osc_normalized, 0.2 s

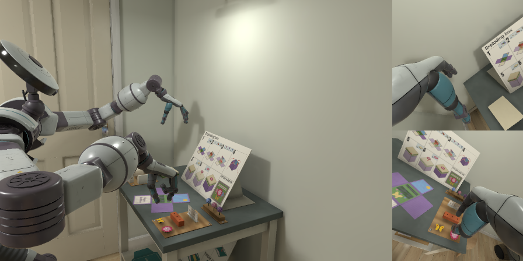R 604 -260 923, 4 2 -100, 100 6 4, 13, tips 21 34 153, 23 82 155, 9 54 93. L 834 370 1097, 0 0 -100, -100 0 0, 119, tips 22 14 152, 30 -130 154, 6 -130 154. Base. Camera 351 -1244 1400, 35 91 -21, 93 -36 2

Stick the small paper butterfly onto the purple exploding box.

[-0.031, 0.049, -0.018, -0.015, -0.018, 0.013, 0.77, 0.000, 0.000, 0.000, 0.000, 0.000, 0.000, 0.000, 0.000, 0.000, 0.000, 0.000, 0.000, 0.000, 0.000, 0.000, -1.00, 0.000, 0.000, 0.000, 0.000, 0.000, 0.000, 0.000, 0.000, 0.000, 0.000, 0.000, 0.000]
